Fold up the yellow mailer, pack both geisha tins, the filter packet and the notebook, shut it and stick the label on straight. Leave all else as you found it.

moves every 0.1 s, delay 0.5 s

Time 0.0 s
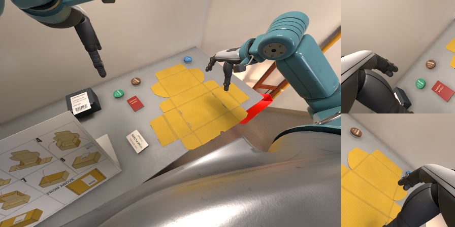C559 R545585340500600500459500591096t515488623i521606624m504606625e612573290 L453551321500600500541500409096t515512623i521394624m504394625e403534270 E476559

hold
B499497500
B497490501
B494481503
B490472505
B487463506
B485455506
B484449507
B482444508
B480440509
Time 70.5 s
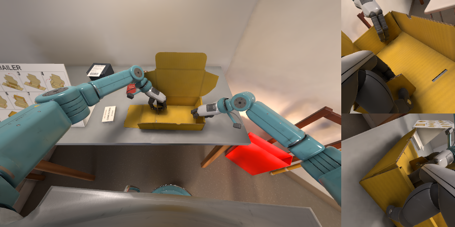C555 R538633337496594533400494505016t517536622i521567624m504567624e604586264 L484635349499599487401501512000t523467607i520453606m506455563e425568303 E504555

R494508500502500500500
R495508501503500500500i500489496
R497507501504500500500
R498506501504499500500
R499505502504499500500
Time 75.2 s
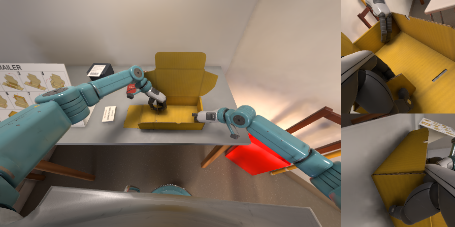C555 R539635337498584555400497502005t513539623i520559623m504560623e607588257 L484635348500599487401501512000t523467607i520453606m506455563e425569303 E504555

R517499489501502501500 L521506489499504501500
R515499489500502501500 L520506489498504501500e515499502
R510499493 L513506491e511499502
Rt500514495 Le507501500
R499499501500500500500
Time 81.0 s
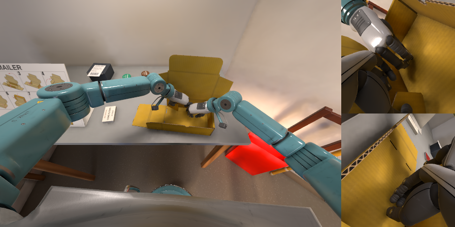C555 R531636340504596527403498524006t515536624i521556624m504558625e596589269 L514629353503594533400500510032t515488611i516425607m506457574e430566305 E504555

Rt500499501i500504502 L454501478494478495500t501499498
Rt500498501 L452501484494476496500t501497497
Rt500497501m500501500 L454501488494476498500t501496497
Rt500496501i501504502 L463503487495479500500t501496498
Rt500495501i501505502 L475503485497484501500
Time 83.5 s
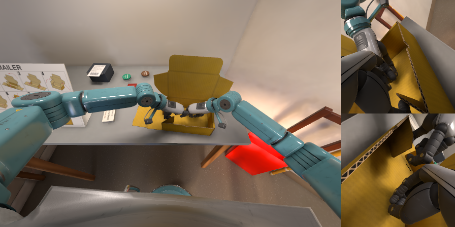C555 R531636341504596527403497524002t515540623i521554623m504559625e596589269 L509628329508599514400509497026t516482607i516425607m506457574e415569300 E504555

L459484522492504498500
L452495519t500501500
L449503517t500501501
L449508516499500500500e481498490
L451516514e485500490
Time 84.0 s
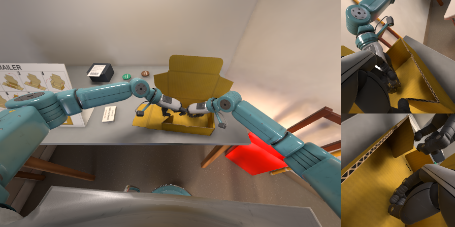C555 R531636340504596527403497524002t515540623i521554623m504559625e596589269 L501620333522598501403522509025t516481606i516425607m506457574e410568299 E504555

L452523512
L453527510
L457526509
L474517506
hold
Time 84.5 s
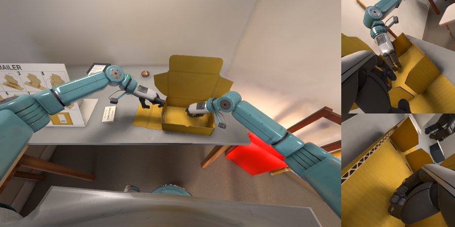C555 R531636340504596527403497524002t515540623i520554623m504559625e596589269 L475621342523597498403523509026t516482607i516425607m506457574e400567293 E504555

hold
L501501501
hold
hold
L501501501
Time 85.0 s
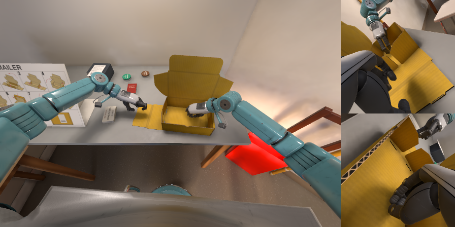C555 R531636340504596527403497524002t515540623i520554623m504559625e596589269 L458631345523597498403523509026t516482607i516425607m506457574e398571290 E504555

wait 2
L501479501
L503459501500500501500e487479501
L513454502504500502500
L526464501508499504500
L540480501512499507500
L549494501515498508500
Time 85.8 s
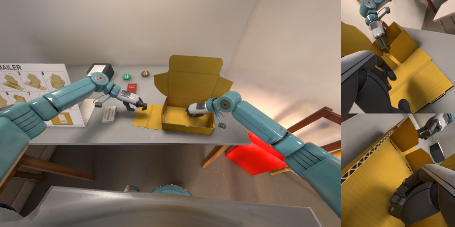C555 R531636340504596527403497524002t515540623i520554623m504559625e596589269 L458628345523597498403523509026t516482607i516425607m506457574e397569290 E504555

L554500501516498508500e518493516
L552503501516498508500
L540510504513499506500
L526519507508499503500
L512525510504499502500
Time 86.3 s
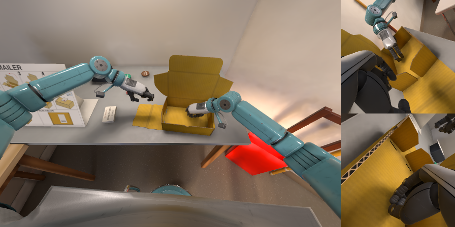C555 R531636340504596527403497524002t515540623i520554623m504559625e596589269 L473613346513598515401511510026t516482607i516425607m506457574e396561293 E504555

L505527511
L503527510
L505525507
L514516497
L525506489e512502505
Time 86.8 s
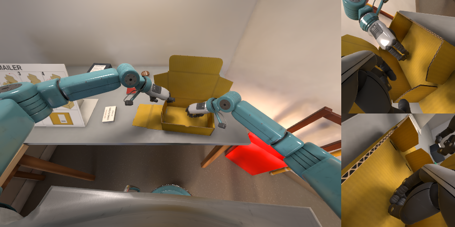C555 R531636340504596527403497524002t515540623i520554623m504559625e596589269 L491619349503594534400500509026t516482607i516425607m506457574e406562299 E504555

L532501490e518500508
L534500498
L532501507
L529502514
L526502517t500499499
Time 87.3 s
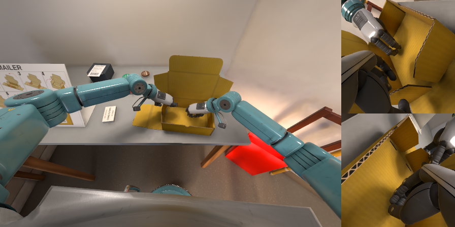C555 R531636340504596527403497524002t515540623i520554623m504559625e596589269 L497629348503594534400500509026t516482607i516425607m506457574e413567300 E504555

L519501518499501499500
L503494506495501494500
L487487491491501490500
L478483484488501489500t501500500
L475481484486503490500
